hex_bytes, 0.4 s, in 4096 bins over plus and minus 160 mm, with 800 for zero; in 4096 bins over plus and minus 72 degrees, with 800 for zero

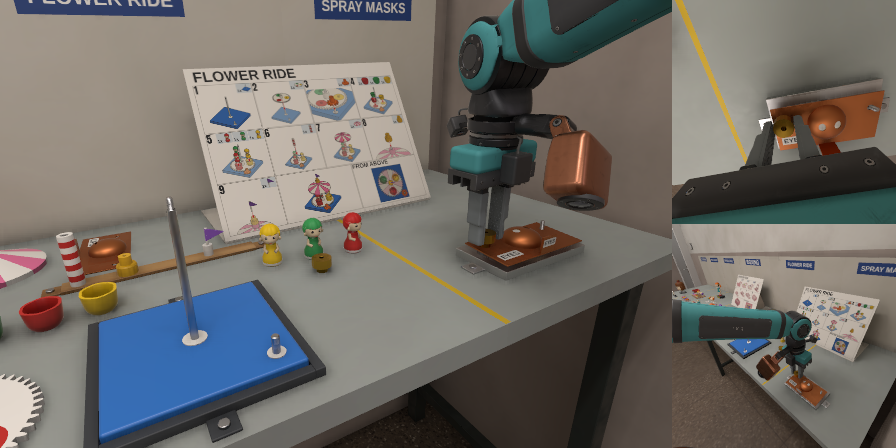R 197 219 524, 0 100 0, 86 0 52, 28. Camera 263, -1 36 93, 100 3 0

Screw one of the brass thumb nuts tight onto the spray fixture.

8078078098007FD7C2B04
